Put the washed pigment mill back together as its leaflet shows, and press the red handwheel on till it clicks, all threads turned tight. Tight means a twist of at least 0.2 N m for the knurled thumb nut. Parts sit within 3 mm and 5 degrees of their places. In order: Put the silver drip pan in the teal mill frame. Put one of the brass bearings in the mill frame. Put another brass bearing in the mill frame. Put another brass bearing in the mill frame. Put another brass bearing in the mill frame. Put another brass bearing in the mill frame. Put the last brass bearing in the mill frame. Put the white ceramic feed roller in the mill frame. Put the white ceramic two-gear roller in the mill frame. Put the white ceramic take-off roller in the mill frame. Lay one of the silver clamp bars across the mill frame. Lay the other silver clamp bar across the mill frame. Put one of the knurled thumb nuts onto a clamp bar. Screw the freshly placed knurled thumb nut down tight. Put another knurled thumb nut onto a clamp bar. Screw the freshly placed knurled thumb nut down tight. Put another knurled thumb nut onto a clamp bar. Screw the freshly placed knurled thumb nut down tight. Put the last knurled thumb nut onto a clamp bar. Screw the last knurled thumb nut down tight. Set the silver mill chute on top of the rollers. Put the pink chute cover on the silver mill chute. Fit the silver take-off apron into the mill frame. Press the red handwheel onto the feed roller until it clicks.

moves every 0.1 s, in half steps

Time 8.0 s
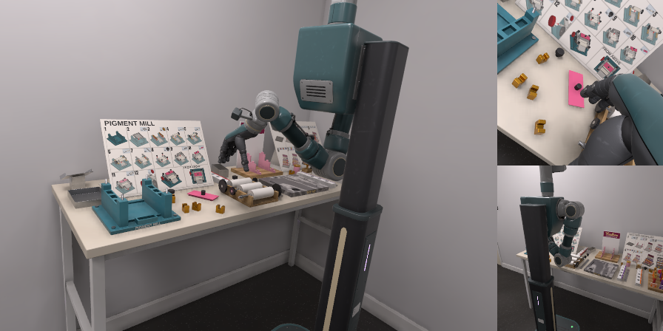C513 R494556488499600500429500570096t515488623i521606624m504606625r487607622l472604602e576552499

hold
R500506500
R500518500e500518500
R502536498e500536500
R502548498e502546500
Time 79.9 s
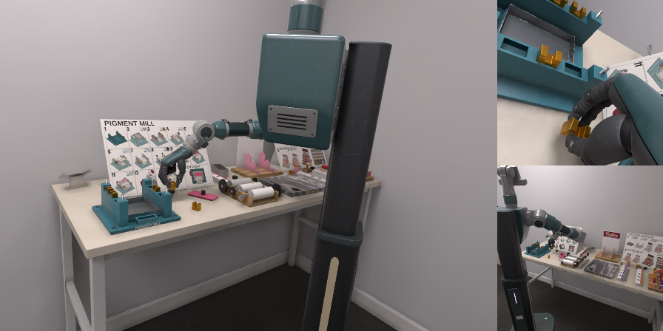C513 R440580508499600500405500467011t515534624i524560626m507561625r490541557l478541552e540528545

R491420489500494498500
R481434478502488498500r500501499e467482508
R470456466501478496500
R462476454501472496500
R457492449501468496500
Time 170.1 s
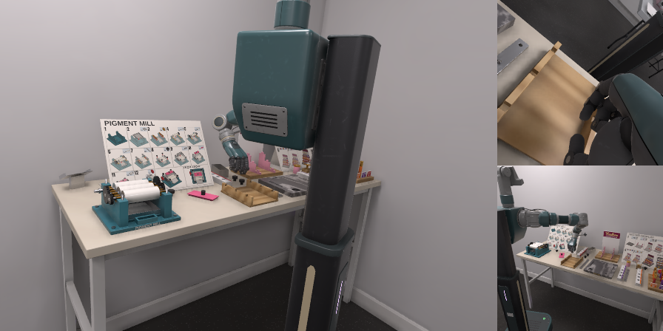C513 R497580549500600500567500426009t518530606i518564608m506543574r490540566l479539560e544494547

B497491499
B496486499
B494481498
B493477498
B492473498
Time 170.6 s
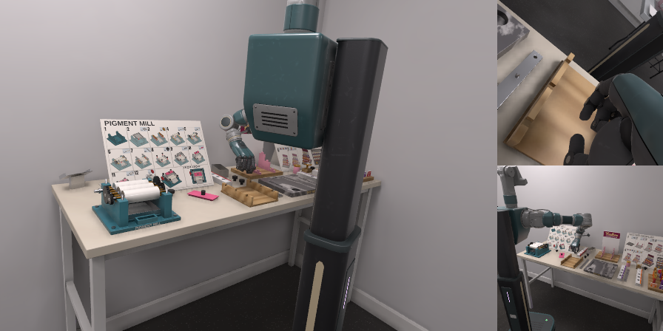C513 R505580556500600500567500426009t518530606i518564608m506543574r490540566l479539560e551494552

B491469498
B489465497
B488462496
B487459496
R502498498 B487456496
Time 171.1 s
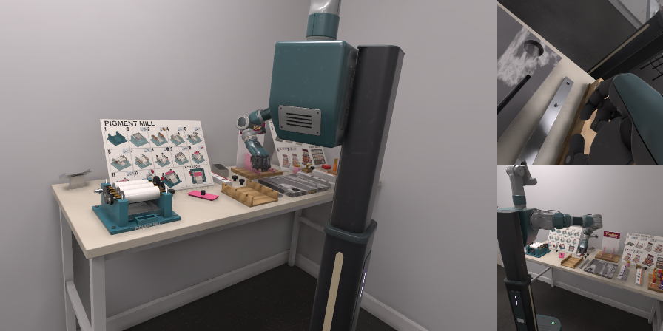C513 R520580567500600500566500425009t518530606i518564608m506543574r490540566l479539560e567494564

B486453497
B486451496
B485449496
B484448495
B484447496
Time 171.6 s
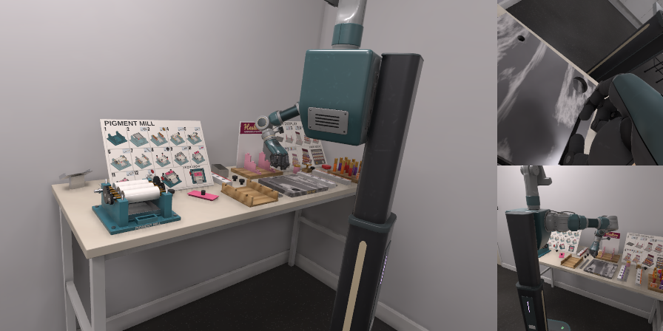C513 R545580587500600499565499424009t518530606i518564608m506543574r490540566l479539560e590494581

B484447496
B484448496
B484448495
B484449495
B485450496
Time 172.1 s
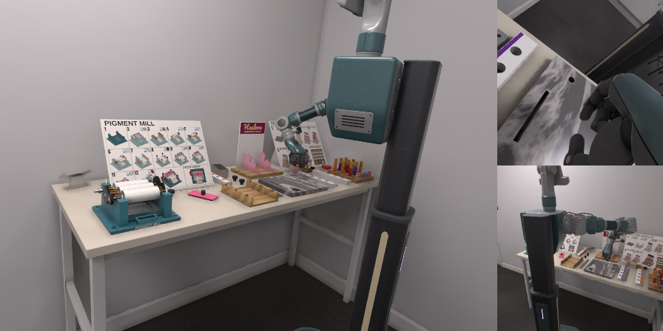C513 R569580605500600500564500423009t518530606i518564608m506543574r490540566l479539560e614494599

B485452496
B486454496
B487457496
B488460497
B489463497
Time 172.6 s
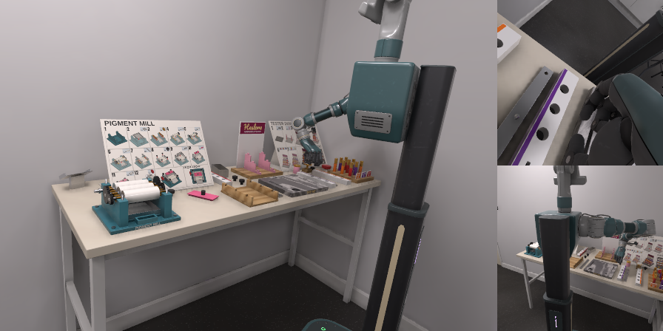C513 R589580620500600499563500422009t518530606i518564608m506543574r490540566l479539560e635494613

B490466498
B491470498
B492474498
B494479498
B495483498
